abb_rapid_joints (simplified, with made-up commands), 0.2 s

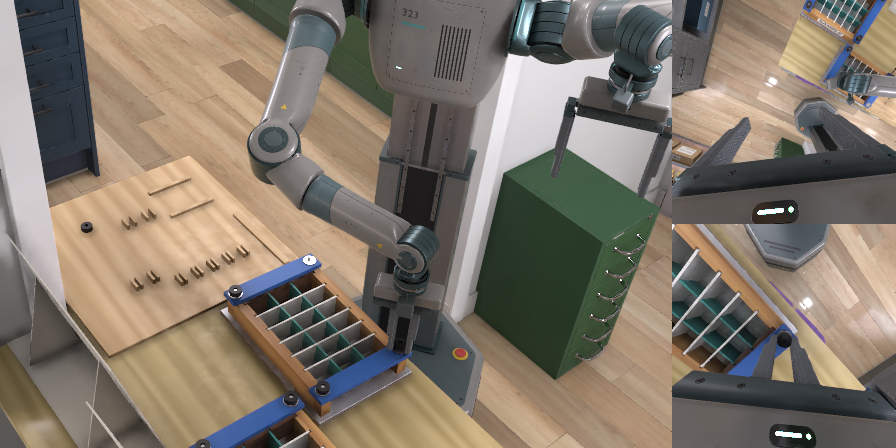R joints 67 3 -92 77 68 -82 -107, 580 88 954, 0 0 -100, -6 100 0, 25. L joints 138 48 -120 92 -60 97 -142, 576 360 1454, 0 0 -100, 0 -100 0, 128. Torso joints 925. Base. Camera 1837 225 2320, -74 -17 -65, -28 96 7
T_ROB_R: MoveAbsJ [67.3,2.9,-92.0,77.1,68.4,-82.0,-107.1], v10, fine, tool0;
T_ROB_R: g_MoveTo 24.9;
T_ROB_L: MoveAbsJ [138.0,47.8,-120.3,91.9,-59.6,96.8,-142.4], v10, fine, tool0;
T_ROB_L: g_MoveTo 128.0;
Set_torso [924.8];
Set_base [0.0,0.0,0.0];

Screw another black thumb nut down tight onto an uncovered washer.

T_ROB_R: MoveAbsJ [65.4,3.4,-89.0,77.7,65.9,-84.3,-83.9], v60, fine, tool0;
T_ROB_R: g_MoveTo 0.0;
Set_base [0.0,-0.1,0.0];
